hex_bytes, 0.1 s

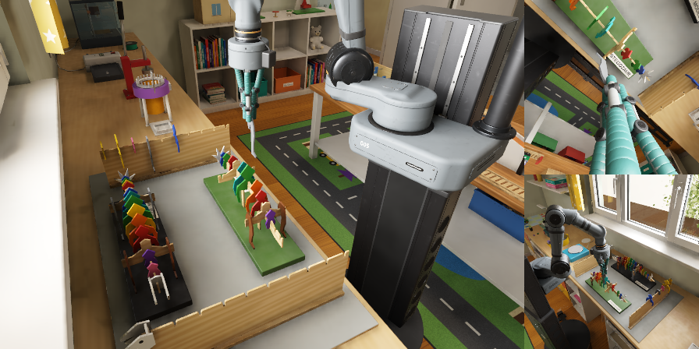R -36 409 895, -1 100 -1, -90 -1 -44, 8. Base. Camera 710, 0 56 83, 100 0 0

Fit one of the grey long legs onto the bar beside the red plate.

8027F78B7800800800FFC800800800
